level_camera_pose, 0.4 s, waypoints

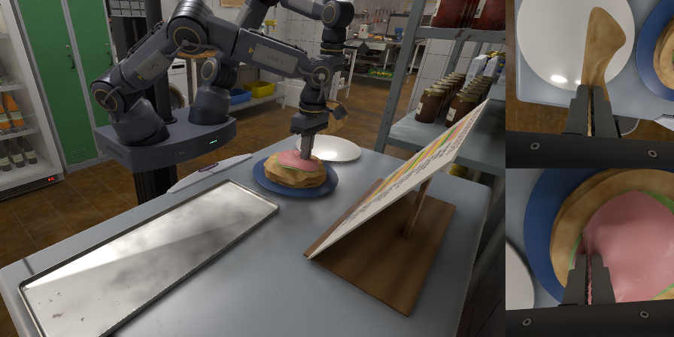R 164 346 733, 0 100 0, -72 0 -70, 3. L 233 216 890, 0 100 0, -59 0 -81, 3. Base. Camera 402, 2 48 88, 100 -4 0
R541587433500600500428500430003 L558554472500600500441500419003 B500500500

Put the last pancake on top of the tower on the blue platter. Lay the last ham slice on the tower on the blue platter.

R541587433500600500428500430022 L558554472500600500441500419004
